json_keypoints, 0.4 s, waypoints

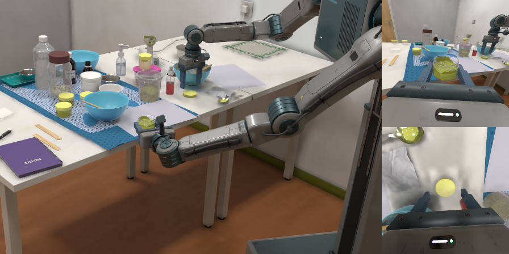R 438 -594 54, 0 1 -100, 87 49 0, 78. L 695 -155 88, 19 -98 0, -98 -19 0, 58. Camera 969 1436 873, -23 -87 -44, -97 23 6
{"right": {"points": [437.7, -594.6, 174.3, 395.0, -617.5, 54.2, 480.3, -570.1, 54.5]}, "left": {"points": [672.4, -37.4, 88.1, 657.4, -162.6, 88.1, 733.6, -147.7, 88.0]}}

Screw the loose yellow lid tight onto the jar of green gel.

{"right": {"points": [437.3, -594.5, 172.1, 394.7, -618.1, 52.1, 480.1, -570.8, 52.2]}, "left": {"points": [672.5, -37.2, 87.9, 662.4, -161.5, 88.1, 728.8, -148.5, 88.0]}}
